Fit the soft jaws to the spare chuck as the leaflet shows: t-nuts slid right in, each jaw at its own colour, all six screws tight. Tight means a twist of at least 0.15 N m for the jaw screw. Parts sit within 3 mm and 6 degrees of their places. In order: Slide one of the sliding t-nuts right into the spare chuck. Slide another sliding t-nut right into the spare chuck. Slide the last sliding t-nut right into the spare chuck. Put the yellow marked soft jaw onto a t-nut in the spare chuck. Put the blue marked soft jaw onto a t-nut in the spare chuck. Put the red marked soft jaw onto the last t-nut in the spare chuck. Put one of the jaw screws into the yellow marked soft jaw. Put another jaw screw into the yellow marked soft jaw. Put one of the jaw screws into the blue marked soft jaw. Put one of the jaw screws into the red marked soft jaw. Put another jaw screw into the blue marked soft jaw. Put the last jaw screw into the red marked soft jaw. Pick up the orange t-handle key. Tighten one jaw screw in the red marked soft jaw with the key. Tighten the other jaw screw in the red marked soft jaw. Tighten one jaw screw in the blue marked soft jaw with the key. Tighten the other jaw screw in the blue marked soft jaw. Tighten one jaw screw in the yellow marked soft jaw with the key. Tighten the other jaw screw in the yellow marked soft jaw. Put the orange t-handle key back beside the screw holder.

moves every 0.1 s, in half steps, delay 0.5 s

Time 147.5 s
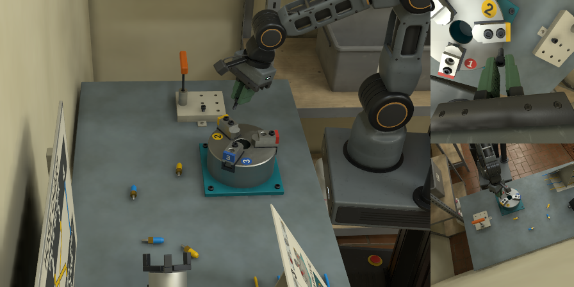C538 R524748602477597498429484569012e616673615

R497520484501492496500
R498508494
hold
hold
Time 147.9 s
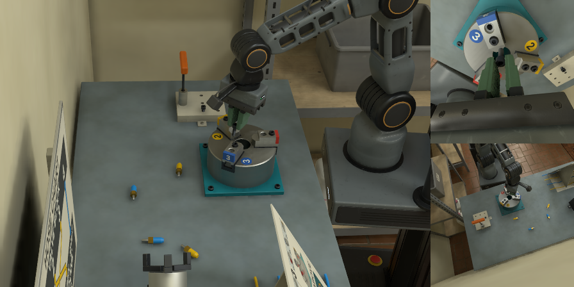C538 R522749579496600499412497548012e600674609

R500502500
R500508500
R500510500
R498510501
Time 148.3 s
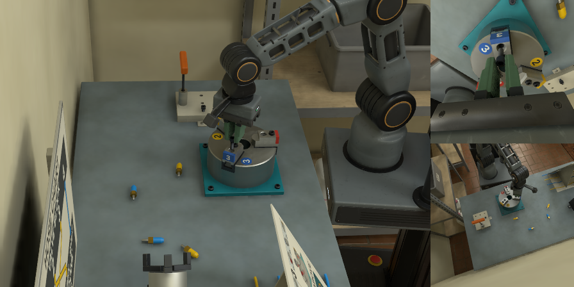C538 R521753574501600500409501541012e594676606

R500510500
R501510502
R501510502
R500510500
R499510498
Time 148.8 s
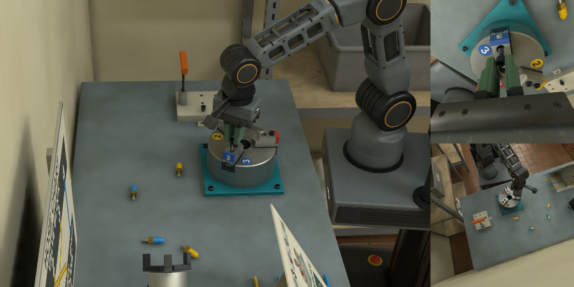C538 R521754574501600500409501541012e594676606

R500510500
R500510500
R500510500
R500510500
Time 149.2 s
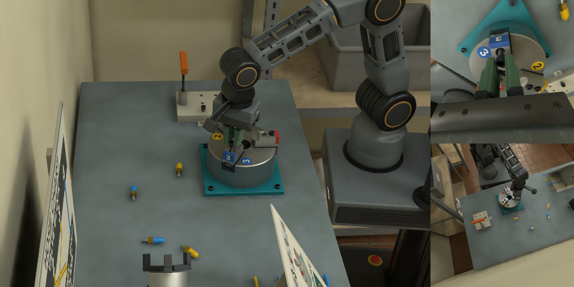C538 R521756574501600500409501541012e593676605

R501510502
R501510502
R500500500
hold
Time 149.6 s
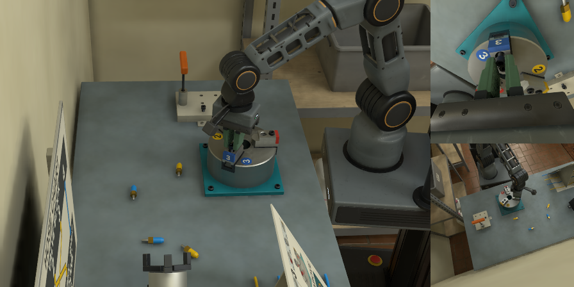C538 R521759574501600500409501541012e592676605

hold
hold
hold
hold
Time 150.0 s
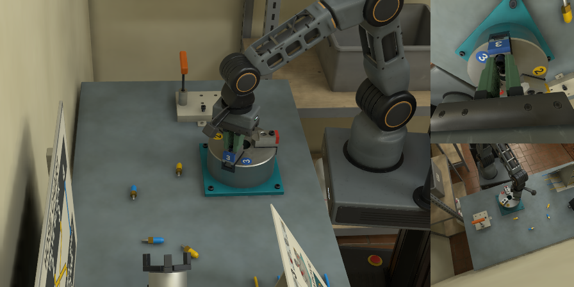C538 R521759574500600500409500541012e592676605

hold
R500498500
hold
R499502498
R499506498
R498508501
R500500500
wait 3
